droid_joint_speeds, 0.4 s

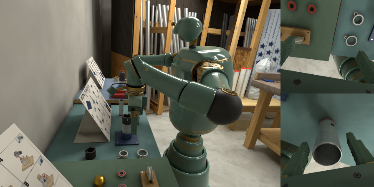R joints 93 29 -109 122 -132 89 27, 357 -92 94, -1 -1 -100, 68 -73 0, 67. L joints 86 75 -68 121 136 -125 89, 402 354 257, -1 0 -100, 0 -100 0, 110. Torso joints 289. Base. Camera 433 919 575, -8 -94 -33, -100 6 7

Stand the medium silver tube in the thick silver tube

[-0.01, 0.00, -0.01, 0.01, -0.03, 0.00, 0.02, 0.39, 0.00, 0.00, 0.00, 0.00, 0.00, 0.00, 0.00, 0.00, 0.000, 0.000, 0.000, 0.000]
